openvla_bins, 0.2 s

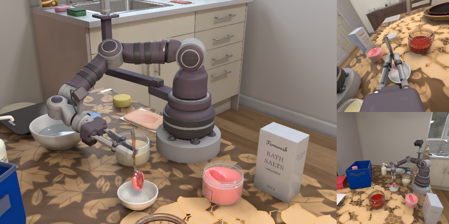R -80 75 729, 83 45 -33, -50 36 -79, 6. Camera 492, 1 -91 -41

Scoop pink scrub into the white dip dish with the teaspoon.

126 129 130 122 131 120 0
